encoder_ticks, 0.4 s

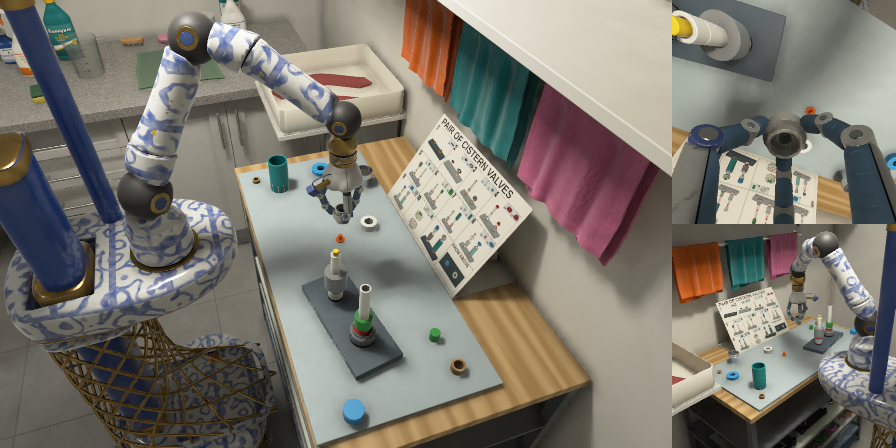R joints -32 28 -54 107 27 58 -117, 481 -80 1040, 1 -1 -100, 11 99 -1, 35, tips 0 -25 146, 23 13 146, -22 12 146. Torso joints 586. Base. Camera 195 -873 1815, 23 68 -70, 95 -32 0
1682,2370,1428,3266,2352,2709,712,35,0,-25,146,23,13,146,-22,12,146,586,0,0,2048

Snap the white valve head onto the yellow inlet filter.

1774,2350,1388,3220,2323,2779,616,21,0,-6,137,-4,-3,130,5,-2,131,585,0,0,2048
